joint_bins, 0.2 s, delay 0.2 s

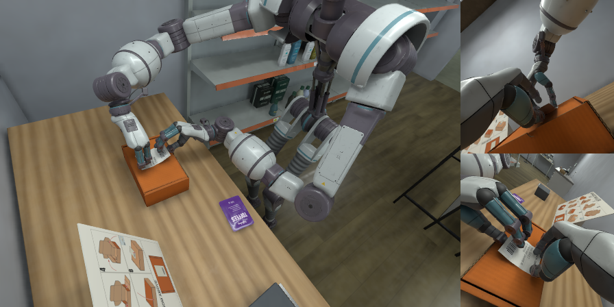R joints 74 42 -64 93 92 -67 -51, 678 -108 876, 0 -1 -100, -1 100 -1, 27, tips 22 34 153, 30 82 154, 6 82 154. L joints 42 19 -75 110 -69 -78 85, 599 -105 891, 86 2 -50, -50 -2 -86, 21, tips 21 -35 153, 30 -76 155, 6 -76 154. Torso joints 503. Base. Camera 804 499 1562, -46 -51 -73, -83 54 14

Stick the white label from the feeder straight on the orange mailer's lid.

128 129 128 131 127 128 130 61 128 127 128 128 128 128 128 128 128 123 138 123 146 124 121 123 38 128 126 128 128 128 128 128 128 128 128 128 128 128
